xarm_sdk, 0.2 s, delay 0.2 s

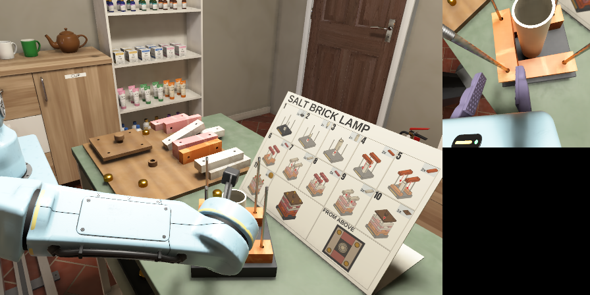R 397 -436 120, 43 66 -61, 84 -54 0, 49. Base. Camera 119 -842 544, 51 73 -46, 83 -56 2
arm.set_servo_cartesian([396.7, -436.1, 120.2, 179.7, -52.1, 57.3])
arm.set_gripper_position(577)
base.move(0.0, 0.0, 0.0)

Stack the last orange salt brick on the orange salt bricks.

arm.set_servo_cartesian([397.1, -436.0, 140.0, 180.1, -50.6, 58.0])
arm.set_gripper_position(63)
base.move(0.0, -0.1, 0.0)
